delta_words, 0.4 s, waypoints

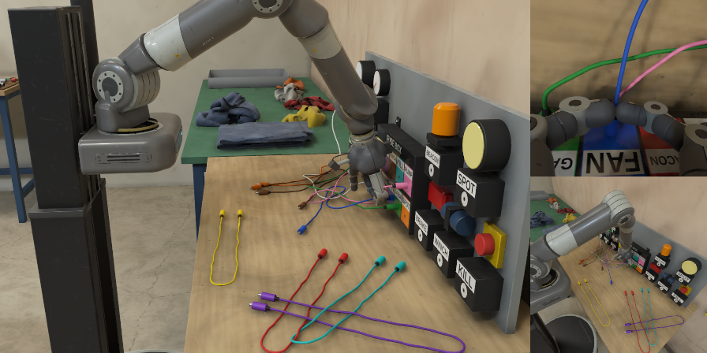R 292 526 1360, 26 96 14, -16 -10 98, 0, tips 0 -15 159, 30 101 173, 0 7 160, -30 101 173. Base. Camera 573, 0 32 95, 100 1 0

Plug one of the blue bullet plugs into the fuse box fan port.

R left 2 up 3 away 1 tipaway 0 open 10t500495499i500519488m500510499r500519487 B500500500
